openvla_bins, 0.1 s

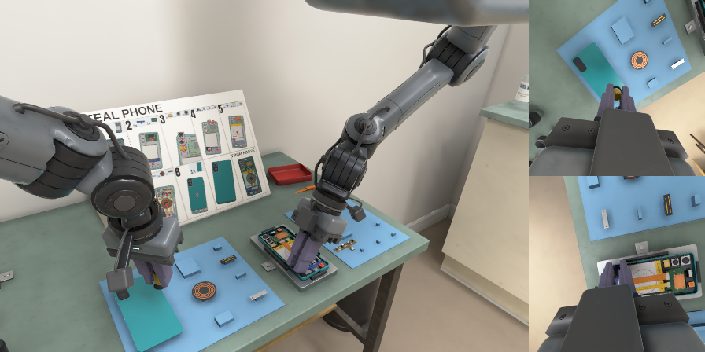R 67 173 715, -40 90 20, -56 -41 72, 13. L -170 159 579, 1 73 68, 98 11 -13, 14. Base. Camera 521, 4 -88 -47

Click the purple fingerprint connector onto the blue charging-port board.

128 126 127 128 128 128 35 128 128 128 128 128 128 0 128 128 128
